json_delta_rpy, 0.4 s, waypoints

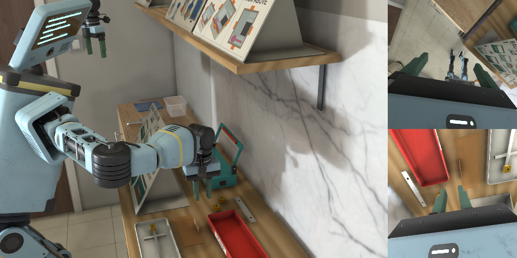R 348 -575 105, 0 0 -100, -89 45 0, 28. L 451 192 455, 0 0 -100, 0 -100 0, 110. Base. Camera -401 -1426 799, 60 70 -38, 74 -67 -5

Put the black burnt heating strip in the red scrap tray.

{"right": {"position": {"x": 113.5, "y": 118.5, "z": 16.1}, "rotation": {"roll": 0.0, "pitch": 0.1, "yaw": 0.0}}, "left": {"position": {"x": 0.2, "y": 0.1, "z": 0.0}}}
